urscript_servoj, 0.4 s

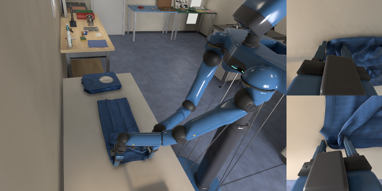R joints -41 12 80 -7 -80 15, 460 85 17, 25 7 -97, 45 -89 5, 59. L joints -7 36 44 0 -68 14, 669 140 17, 21 -3 -98, 12 -99 6, 51. Torso joints 737. Base. Camera 640 822 1061, -11 -79 -60, -99 7 10
servoj([-0.7201, 0.2153, 1.4041, -0.1147, -1.3886, 0.2585]) # right
rq_move(95) # right
servoj([-0.1255, 0.6241, 0.7659, 0.0049, -1.1792, 0.2487]) # left
rq_move(116) # left
set_torso([0.737])
set_base([0.000, 0.000, 0.0000])

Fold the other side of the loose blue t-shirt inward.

servoj([-0.6979, 0.2108, 1.4063, -0.1036, -1.3883, 0.2356]) # right
rq_move(180) # right
servoj([-0.1396, 0.6500, 0.7137, -0.0052, -1.1592, 0.2656]) # left
rq_move(204) # left
set_base([0.000, 0.000, -0.0003])
